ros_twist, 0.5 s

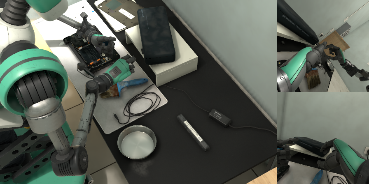R 534 52 146, 57 48 -67, 79 -7 61, 32, tips 15 23 125, 24 70 125, 6 70 125, -10 40 66, -21 39 59. L 483 157 130, -45 -89 4, -89 45 -2, 0, tips 67 -95 80, 23 -42 60, 5 -41 60, -12 -35 49, -29 -44 57. Camera 126 -988 1412, 24 56 -79, 88 -47 -6

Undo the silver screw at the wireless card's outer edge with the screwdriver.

right_twist: {linear: {x: 0.000, y: 0.000, z: 0.000}, angular: {x: 0.00, y: 0.00, z: 0.00}}
right_gripper: {position: 0.032}
right_thumb: {thumb_x: 0.000, thumb_y: 0.000, thumb_z: 0.000}
right_index: {index_x: 0.000, index_y: 0.000, index_z: 0.000}
right_middle: {middle_x: 0.000, middle_y: 0.000, middle_z: 0.000}
right_ring: {ring_x: 0.000, ring_y: 0.000, ring_z: 0.000}
right_little: {little_x: 0.000, little_y: 0.000, little_z: 0.000}
left_twist: {linear: {x: 0.043, y: -0.017, z: -0.006}, angular: {x: 0.01, y: 0.00, z: 0.69}}
left_gripper: {position: 0.000}
left_thumb: {thumb_x: 0.000, thumb_y: 0.000, thumb_z: 0.000}
left_index: {index_x: 0.000, index_y: 0.000, index_z: 0.000}
left_middle: {middle_x: 0.000, middle_y: 0.000, middle_z: 0.000}
left_ring: {ring_x: 0.000, ring_y: 0.000, ring_z: 0.000}
left_little: {little_x: 0.000, little_y: 0.000, little_z: 0.000}
